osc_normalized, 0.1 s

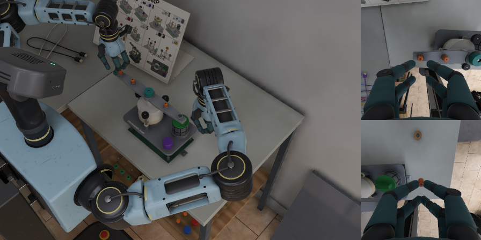R 489 -163 204, 1 0 -100, -4 -100 0, 5, tips 19 -10 130, 19 12 130, -19 5 130, -19 -4 130. L 441 207 257, 0 0 -100, 2 -100 0, 20, tips 19 19 131, 19 -18 131, -19 -18 131, -19 18 131. Base. Camera -98 -599 1230, 43 40 -81, 68 -73 0

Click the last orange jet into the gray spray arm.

[-0.067, 0.101, 0.047, -0.003, -0.003, 0.009, 1.00, 0.000, 0.000, 0.000, 0.000, 0.000, 0.000, 0.000, 0.000, 0.000, 0.000, 0.000, 0.000, 0.000, 0.000, 0.000, 0.000, 0.000, 0.000, 0.63, 0.000, 0.000, 0.000, 0.000, 0.000, 0.000, 0.000, 0.000, 0.000, 0.000, 0.000, 0.000, 0.000, 0.000, 0.000]
